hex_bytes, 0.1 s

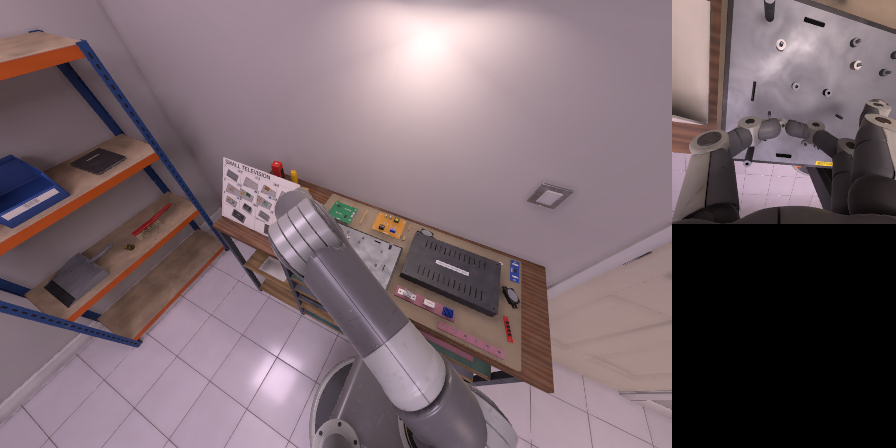R -79 813 547, 16 98 13, 94 -11 -32, 5, tips 0 -16 158, 30 111 168, 0 12 161, -30 111 167. Base. Head 28 52. Camera 1741, 0 79 62, 100 0 0

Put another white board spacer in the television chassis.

80B7C780680D8097EAFFF800800800800800800800800800800800800800800800800800
